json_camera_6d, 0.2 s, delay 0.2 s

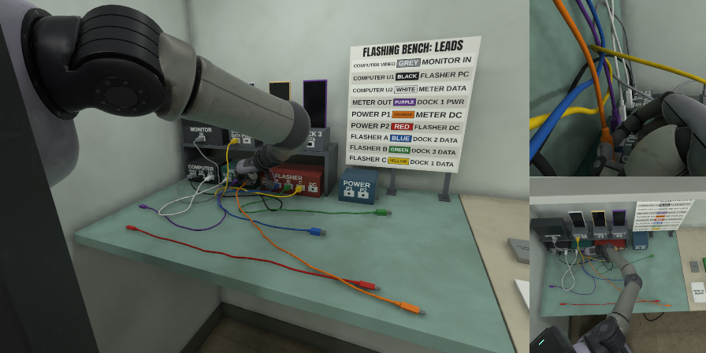R -65 19 980, -4 58 82, -97 -21 10, 0, tips 20 29 92, 16 45 93, 6 38 53, -8 36 47. Base. Camera 362, -5 -94 -33
{"arm": {"position": [-0.065, 0.019, 0.980], "rotation": [-0.224, 0.791, -0.570, -0.974, -0.205, 0.099], "gripper": 0.000, "thumb": [0.020, 0.029, 0.092], "index": [0.016, 0.045, 0.093], "middle": [0.006, 0.038, 0.053], "ring": [-0.008, 0.036, 0.047]}, "base": [0.000, 0.000, 0.000]}

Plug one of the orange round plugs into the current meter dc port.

{"arm": {"position": [-0.065, 0.019, 0.978], "rotation": [-0.224, 0.792, -0.568, -0.974, -0.203, 0.100], "gripper": 0.000, "thumb": [0.017, 0.045, 0.082], "index": [0.019, 0.030, 0.082], "middle": [0.006, 0.038, 0.052], "ring": [-0.008, 0.036, 0.047]}, "base": [0.000, 0.000, 0.000]}
